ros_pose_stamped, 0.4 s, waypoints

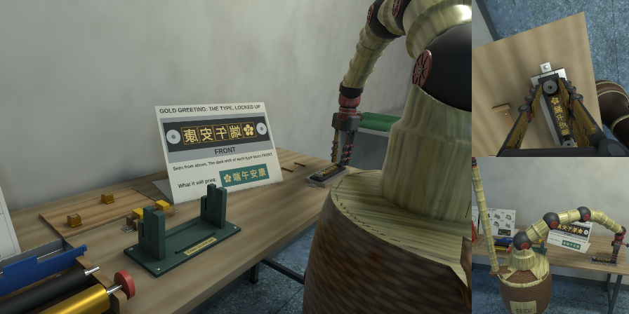R 295 -743 859, 0 0 -100, -90 44 0, 35. Base. Camera 95 528 1229, 44 -85 -30, -88 -48 6
pose: {position: {x: 0.2949, y: -0.7432, z: 0.8593}, orientation: {x: -0.527, y: 0.850, z: 0.001, w: 0.003}}
gripper: {position: 0.0350}
base: {forward: 0.0000, left: 0.0000, turn_left: 0.000}

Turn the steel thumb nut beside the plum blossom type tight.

pose: {position: {x: 0.2944, y: -0.7431, z: 0.8589}, orientation: {x: -0.527, y: 0.850, z: 0.001, w: 0.002}}
gripper: {position: 0.0141}
base: {forward: 0.0001, left: -0.0001, turn_left: 0.000}
